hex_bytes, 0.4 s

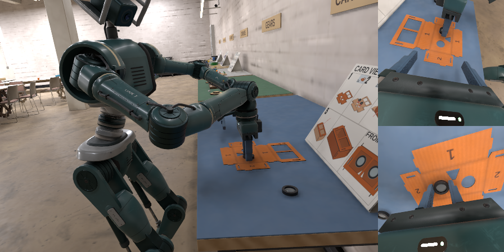R 161 342 754, 1 100 1, 4 -1 100, 35. L 170 292 923, -3 57 -82, -100 0 4, 110. Base. Camera 357, -3 29 96, 100 9 0

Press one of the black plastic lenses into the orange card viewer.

7DF7FF7C7800800800FFF800800800800800800000800800800
